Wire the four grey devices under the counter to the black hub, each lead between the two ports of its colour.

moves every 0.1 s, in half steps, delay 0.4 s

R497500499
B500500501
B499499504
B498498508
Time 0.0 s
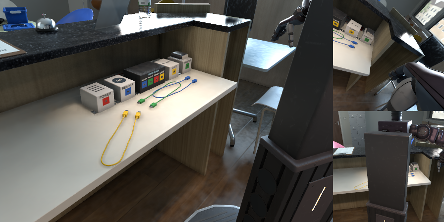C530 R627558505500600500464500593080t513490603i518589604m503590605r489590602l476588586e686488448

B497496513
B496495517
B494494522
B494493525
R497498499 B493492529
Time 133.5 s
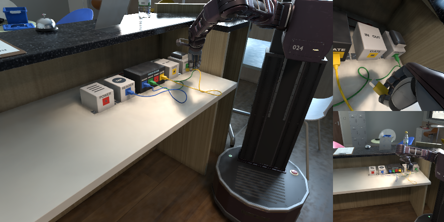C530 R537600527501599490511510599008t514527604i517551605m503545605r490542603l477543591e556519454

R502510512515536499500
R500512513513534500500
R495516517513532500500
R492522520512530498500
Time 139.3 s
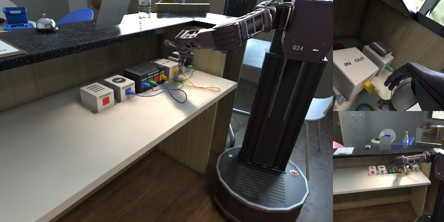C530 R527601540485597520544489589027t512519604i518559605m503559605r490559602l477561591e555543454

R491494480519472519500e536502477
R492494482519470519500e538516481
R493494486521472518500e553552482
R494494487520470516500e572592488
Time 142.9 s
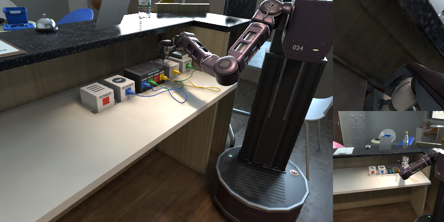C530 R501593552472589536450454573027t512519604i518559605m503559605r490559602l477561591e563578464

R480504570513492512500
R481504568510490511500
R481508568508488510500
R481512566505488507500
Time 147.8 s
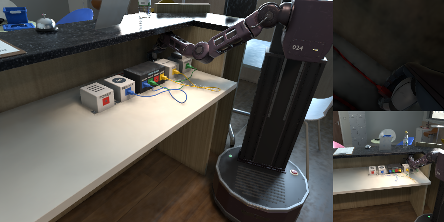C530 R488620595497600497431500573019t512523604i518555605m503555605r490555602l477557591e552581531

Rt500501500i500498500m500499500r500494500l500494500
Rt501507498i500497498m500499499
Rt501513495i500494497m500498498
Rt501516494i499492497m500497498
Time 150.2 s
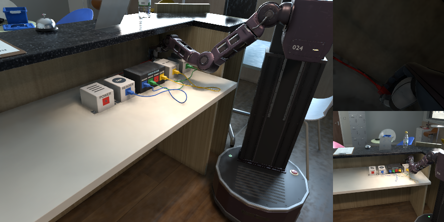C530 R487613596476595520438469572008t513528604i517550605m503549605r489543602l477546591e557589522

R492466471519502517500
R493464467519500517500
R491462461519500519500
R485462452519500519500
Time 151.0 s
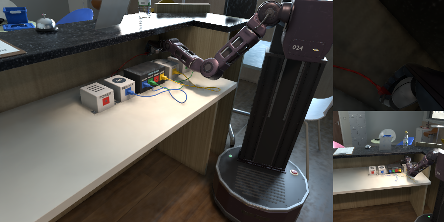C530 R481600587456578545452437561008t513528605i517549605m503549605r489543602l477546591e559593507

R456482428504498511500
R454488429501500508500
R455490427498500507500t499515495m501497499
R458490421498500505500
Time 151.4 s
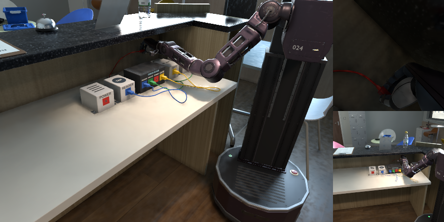C530 R474594575449570551458429556008t513528605i517549605m503549605r489543602l477546591e557590498

R463490418495500504500
R474488414494502500500
R488488411492504494500
R506488407488506489500
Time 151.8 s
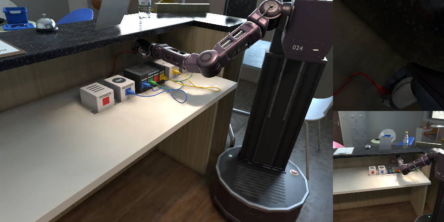C530 R465592561445567551462426555008t512528605i517549605m503549605r489543602l477546591e550578485

R522488410485506486500
R536490415484508484500
R546492420483510482500
R552494425483508481500
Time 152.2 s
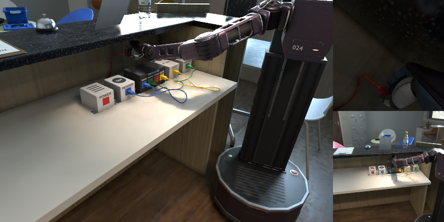C530 R460590544447569549462429559008t512528605i517549605m504549605r489543602l477546591e544557473

R555498428480508479500
R559500431478508478500
R561504432477508476500
R564508433476508474500
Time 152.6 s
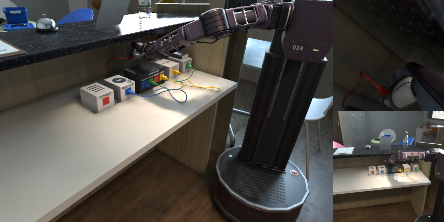C530 R467589527458580543459441569008t512528605i517549605m504549605r489543602l477546591e545536464

R567512437476506474500
R571520435473504478500
R571528437474500481500
R568538438476496485500
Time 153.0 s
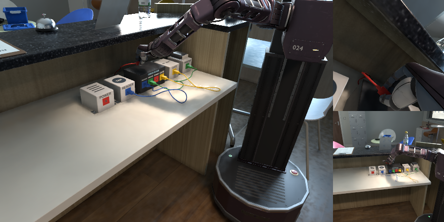C530 R478590512472591532455458579008t512528605i517549605m504549605r489543602l477546591e549518462

R563544444477492489500
R550540455483492493500
R536530470489492498500
R520516485493496498500
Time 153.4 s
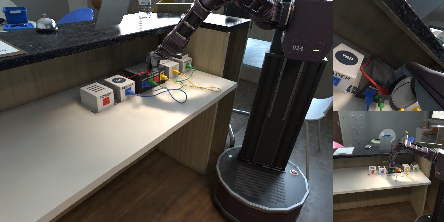C530 R492594498486598516451479585008t512528605i517549605m504549605r489543602l477546591e553506463

R509506495
hold
hold
hold
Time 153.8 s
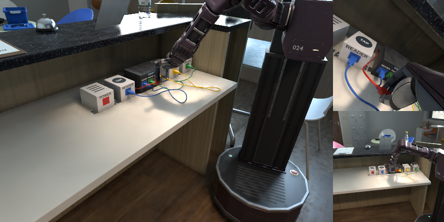C530 R501602489489599505446490584008t512528605i517549605m504549605r489543602l477546591e557506458

hold
hold
R501498504
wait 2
R503498501
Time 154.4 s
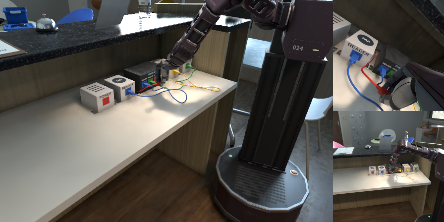C530 R501602489490599504446491584008t512528605i517549605m504549605r489543602l477546591e557507457

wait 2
B501500503
B502501510
B505502521
B507503533
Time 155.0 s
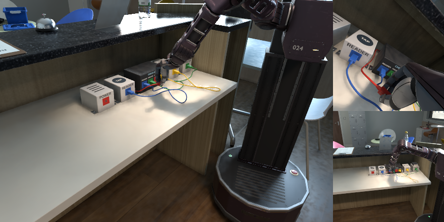C530 R501602490490599504446491584008t512528605i517549605m504549605r489543602l477546591e557507457

B509503544
B511504554
B513505562
B514506567
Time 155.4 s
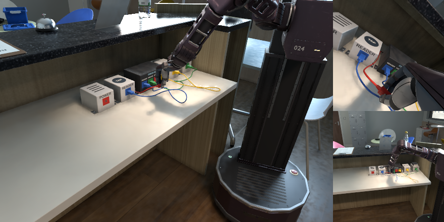C530 R502602482489599503442491581008t512528605i517549605m504549605r489543602l477546591e559507453

B514507572
B515507577
B516507578
B516507579
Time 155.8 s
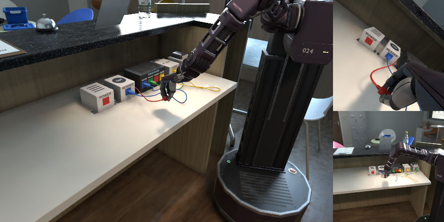C530 R509602451489599501430491570008t512528605i517550606m504549605r489543602l477546591e569507434

B516507577
B515506572
B514505568
B512505561
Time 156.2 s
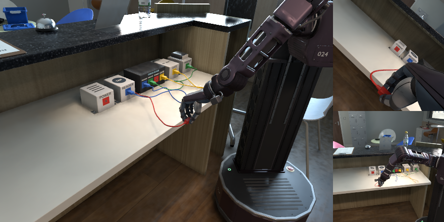C530 R527602412489599499415491552008t512529605i517550606m504549605r489543602l477546591e589507410

B511505553
B509504543
B506502533
B504501523
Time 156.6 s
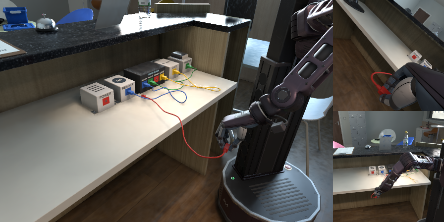C530 R552602380489599497406491533008t513529605i517550606m504549605r489543602l477546591e613507392

B502501510
hold
hold
hold
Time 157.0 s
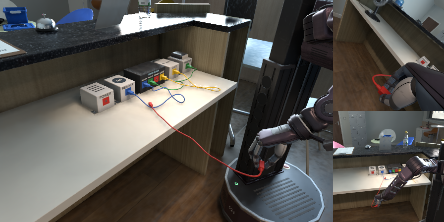C530 R569602365490599495403491521008t513529605i517550606m504549605r489543602l477546591e630507383

hold
hold
hold
hold
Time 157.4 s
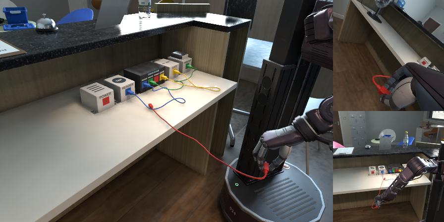C530 R570602365490599495402491520008t513529605i517550606m504549605r489543602l477546591e632507382

Rt498514494
hold
hold
hold
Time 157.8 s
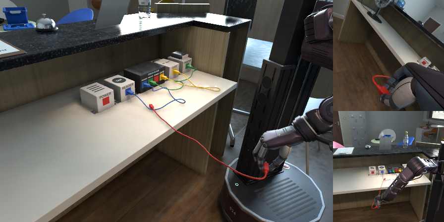C530 R570602365490599495402491520008t513529605i517550606m504549605r489543602l477546591e632507382

hold
hold
B502496496
B508486487
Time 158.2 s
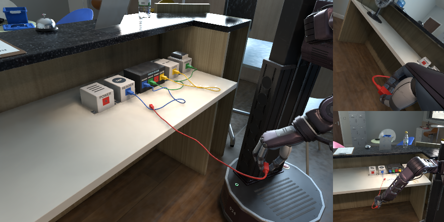C530 R570602365490599495402491520008t512529604i517550606m504549605r489543602l477546591e632507382

B515474476
B521462466
B525454458
B527448453
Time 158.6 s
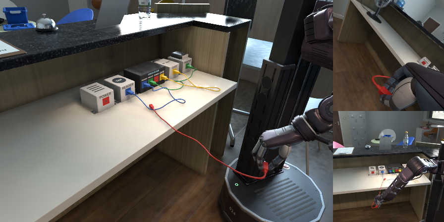C530 R567601365490599495403491522008t512529604i517550606m504549605r489543602l477546591e629507380

B527447451
B527448453
Rt499513496m500497499r501497498 B525453457
B521460463
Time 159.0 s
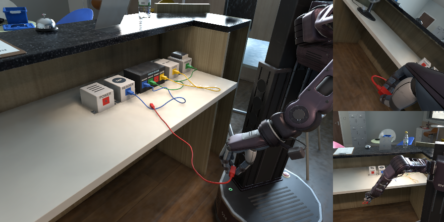C530 R543602360490599496405491531008t512529604i517550606m504549605r489544602l477546591e611507372

B516470471
B510482483
Rt499514495r500499500 B505493492
B506495490
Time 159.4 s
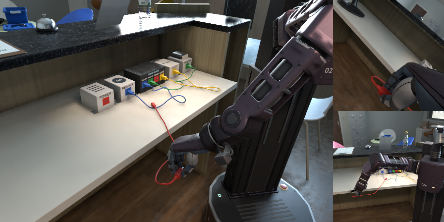C530 R511603358489599498411491544008t512528604i517550606m504549605r490543602l477546591e579507361

B513489478
B523480463
B530473450
B536467439
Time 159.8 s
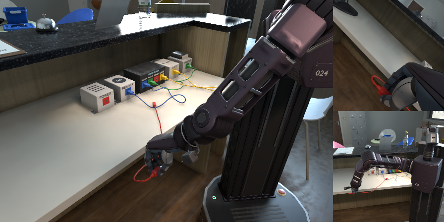C530 R500602359489599498413491548008t512528604i517550606m504549606r490543602l477546591e566506357

B540462431
Rt501514496i500491497r500497499 B542460427
B542460428
B541461430
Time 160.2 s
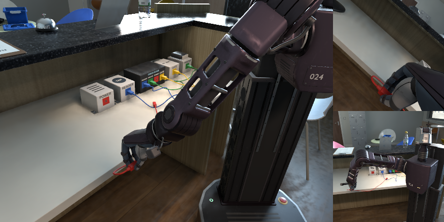C530 R482602364489599500419491559008t512528604i517550606m504549606r490544602l477546591e549507355

B537465436
B532470443
B526476454
B519483467
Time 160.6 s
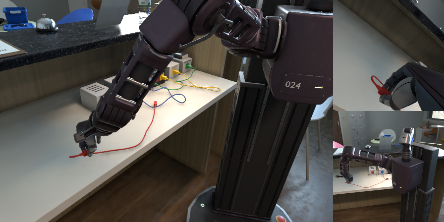C530 R451602377489599502434491575008t512528605i517550606m504549606r489543602l477546591e515507354

B511490482
hold
hold
hold
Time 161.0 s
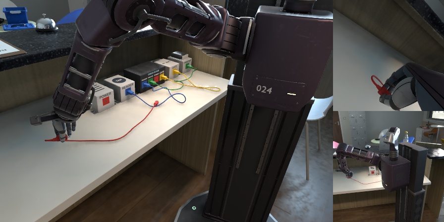C530 R431602391490599504447491584008t512529605i517550606m504549606r489543602l477546591e489506358

hold
hold
hold
hold
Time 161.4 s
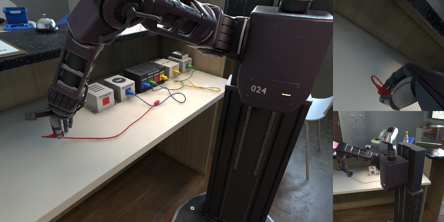C530 R429602393489599504448491585008t512529605i517550606m504549606r489543602l477546591e484506359

R503498501499492498500
R503498501497482497500t500514495r500499500
R501498504496470495500
R501496504495464493500
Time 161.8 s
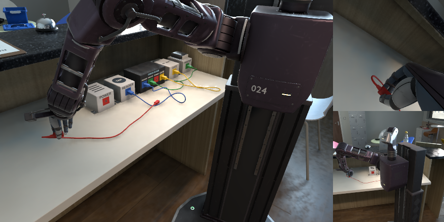C530 R429602393490599504448491585008t512529605i517550606m504549606r489543602l477546591e484507360

R501496504495460491500
R501496504495460491500
R499498504495460491500
R499498503497460491500
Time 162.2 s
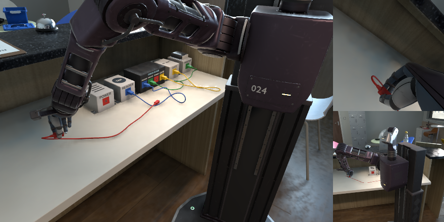C530 R429602394492600501437494577008t512529604i517550606m504550606r489543602l477546591e485508358

R499498503497458491500
R501498504497458492500
R502498506499458492500
R503498508499458492500
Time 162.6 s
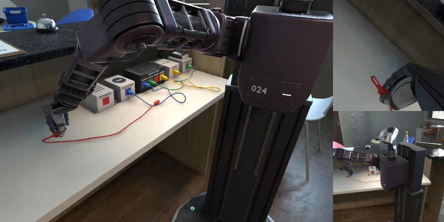C530 R429602394499600496418502557008t512529604i517550606m504550606r489543602l477546591e489515351

R501500510500458494500
R502500512501460496500e478512516
R504502511501458496500
R505500515499458496500
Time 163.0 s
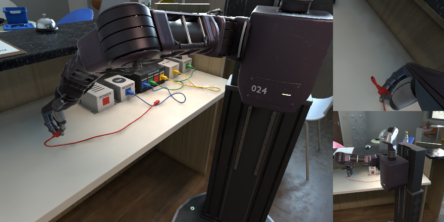C530 R429602395507600496405508531008t512529604i517550606m504550606r489543602l477546591e488521350

R507502519499458498500
R507504521500460500500
R509506525499460503500
R510506528497460503500e469516532
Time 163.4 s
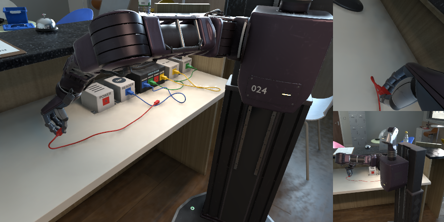C530 R429602397511599499401511503008t512529604i517550606m504550606r489543602l477546591e484524353

R510506530496460506500e461502545
R511508532496462506500e459492552
R511512532496462506500e457488559
R511518532495462504500e459494565
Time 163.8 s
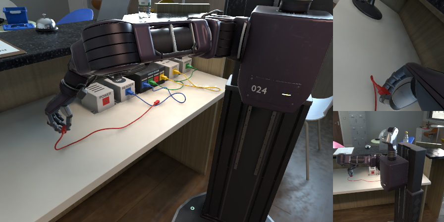C530 R430603401511599501404511475008t512529604i517550606m504550606r489543602l477546591e479529358

R509530531493464505500e458500574
R505542532494470506500e460508575
R500550525494482506500e467510569
R499554515496490506500e472510567
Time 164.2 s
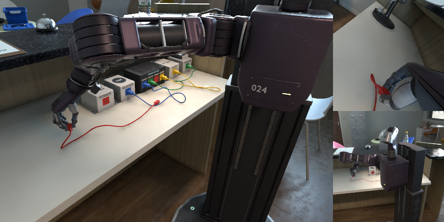C530 R432605408507600501414507450008t512529604i517550606m504550606r489543602l477546591e472528368

R500546506e482508551
R501532502e490506531
R502514499
hold
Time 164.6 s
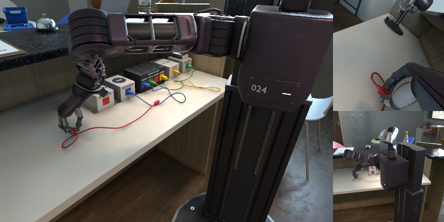C530 R432616413503600497424500435008t512529604i517550606m504550606r489543602l477546591e463529385

hold
hold
hold
Rt501513495m500496498r501498499
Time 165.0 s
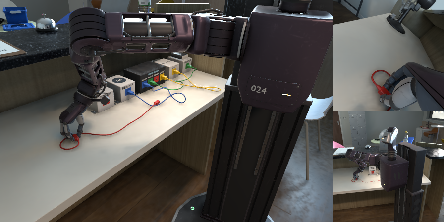C530 R432620414502600497425500434008t512529604i517550606m504549606r489543602l477546591e462530389

R502500499
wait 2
R505482502500508500500e499478509
R511464509500514500500e500456513
R521460523498522501500e500456517
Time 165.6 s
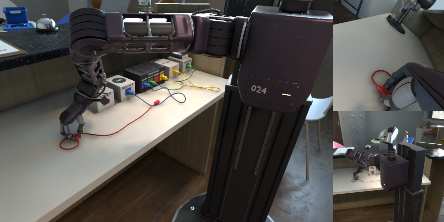C530 R432620414502600497425500434008t513529604i517550606m503549606r489543602l477546591e462530388

R531470536500524500500e499464522
R537482546500526500500e495472535
R543492551500526500500e493484536
R544498554500528500500e493494541
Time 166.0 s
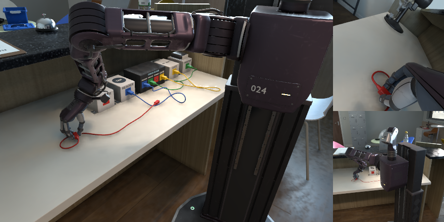C530 R433617414502600497422500438008t513528604i517550606m503549605r490543602l477546591e462526389

R547502556500526500500e492494551
R544510553500522500500e492504556
R538518548500518500500e491512554
R528524539e492522545
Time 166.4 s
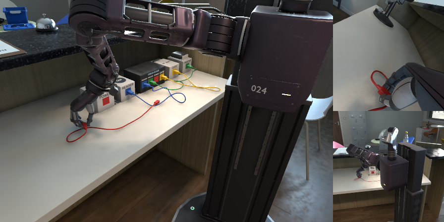C530 R440613422501600496412499452008t513528604i517550606m503549605r490543602l477546591e462520395

R521526529499504498500
R513524519
R511520513
hold
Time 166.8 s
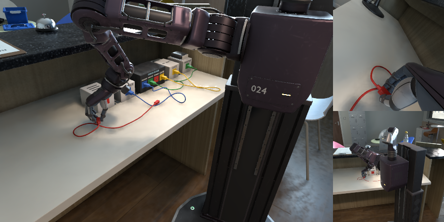C530 R448615433501600496406499467008t513528604i517550606m503549605r490543602l477546591e461520405

R503502501
hold
hold
Rt500507498i500495498m500498499r500499499
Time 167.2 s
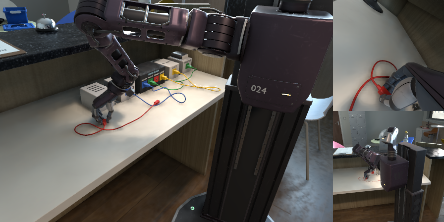C530 R451620437501600496405500469008t513528604i517550606m503549605r490543602l477546591e460524411

Rt499500500i500499500m500499500r500499500
Rt500498500i500502500m500502500r500502500l500502500
Rt500496500i500505500m500505500r500505500l500505500
Rt500492500i500510500m500510500r500517501l500511500
Ri500508500m500508500r500511500
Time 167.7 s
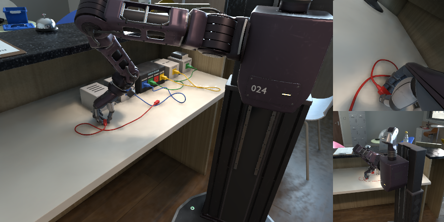C530 R451620438501600496405500469008t513528604i517550606m503549605r490542602l477546591e460525412

Rt500496500i500504500r500509500l500508500
Rr500504500l500506500
Rr500503500
hold
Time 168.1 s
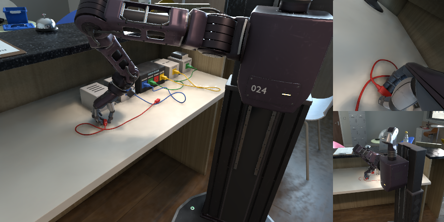C530 R451620438501600496405500469019t513523604i518555606m503554605r489549602l476551592e460525412

R502488499501502502500t500501500
R502466499
R503452497500512500500e506462481
R504456494500530500500e508452480
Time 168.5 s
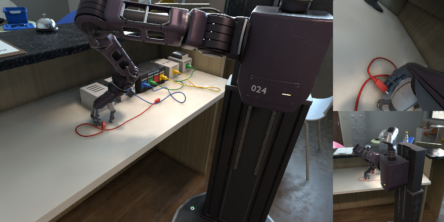C530 R451620438501600496405500469027t513519604i518559606m503559605r489559602l476560592e460525412

R506466492500548500500e510456475
R507476491500558500500
R507482489497562499500
R507486489498564501500e512476456
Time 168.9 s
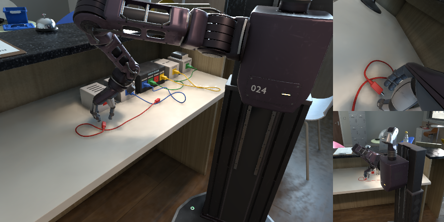C530 R452615438501600496404500472026t513520604i518559606m503559605r490559602l476561592e460521409

R507488491498564501500
R509490490500564500500
R509492489498562501500
R507492489498562501500
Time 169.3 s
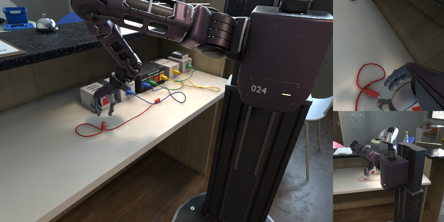C530 R452610436499600495400500508026t513520604i518559606m503559605r490559602l476561592e462513403

R507492489498562501500e520478459
R505492490500564500500e521482457
R506494492500564500500e522488452
R506494492500562500500e522496448
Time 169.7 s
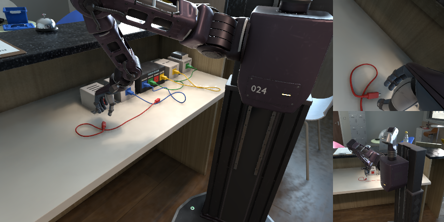C530 R454608434497600495413500550026t513520604i518559606m503559605r490559602l476561592e465509394

R506496492501562502500e523504445
R503496490501562502500e524512441
R504496492498562501500e524522441
R502496493498564501500
